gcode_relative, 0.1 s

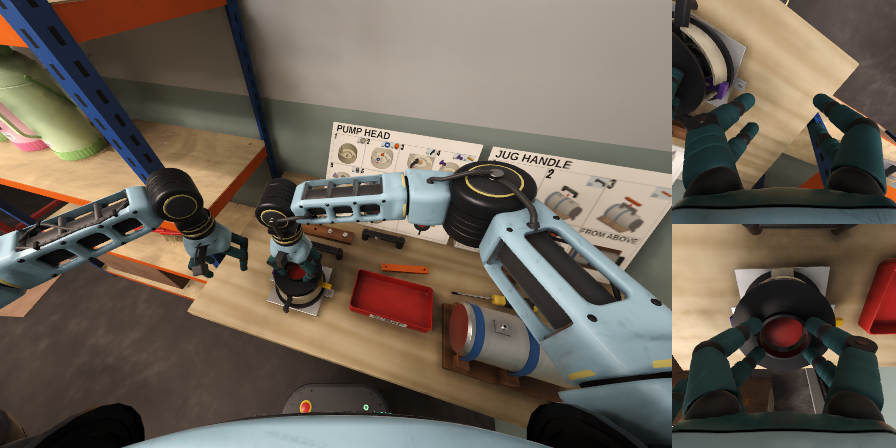R 399 95 100, 0 0 -100, -29 -96 1, 44, tips 19 -30 130, 19 30 131, -19 30 131, -19 -30 131. L 399 259 125, 1 0 -100, -23 97 0, 59, tips 19 38 131, 19 -38 131, -19 -38 131, -19 38 131. Base. Camera 130 2 597, 63 0 -77, 0 -100 0

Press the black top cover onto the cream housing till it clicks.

T1 G91 G1 X-0.1 Y-0.3 Z-2.9 A0.0 B0.0 C0.0 S29.3
T2 G91 G1 X0.0 Y0.0 Z0.0 A0.0 B0.0 C0.0 S59.9
